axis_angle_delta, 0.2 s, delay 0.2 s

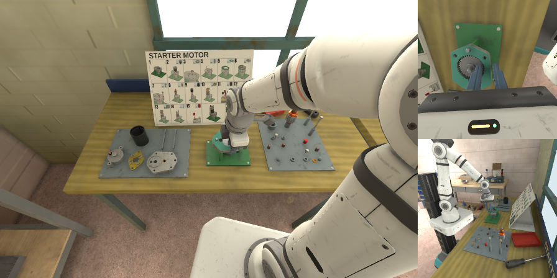R 376 175 89, 10 4 -99, -93 -36 -11, 21. Camera -3 167 605, 60 14 -79, 23 -97 0

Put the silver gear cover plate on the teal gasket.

position: -0.3 0.7 2.2; rotation: -0.14 0.03 0.99 7.9; gripper: 6.1
